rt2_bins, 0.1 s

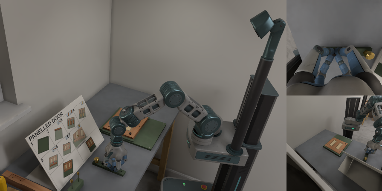R 550 305 832, 0 0 -100, 46 -89 0, 8, tips 0 -13 157, 13 0 157, 0 15 157, -14 0 157. Base. Camera 418 1279 1850, 3 -86 -51, -99 -9 10

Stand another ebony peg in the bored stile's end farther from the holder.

0 127 126 134 129 126 128 255 128 128 128 128 128 128 128 128 128 128 128 128 128 128 128
